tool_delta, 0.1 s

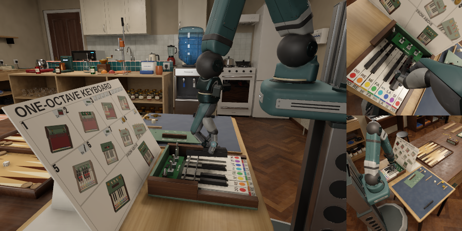R 128 260 561, 58 80 -18, -76 60 24, 0, tips 45 59 111, 20 45 119, 6 40 64. Base. Camera 341, 0 28 96, 100 1 0

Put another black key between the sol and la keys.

R500501501500500500500t497498502i500500500m500500501 B500500500
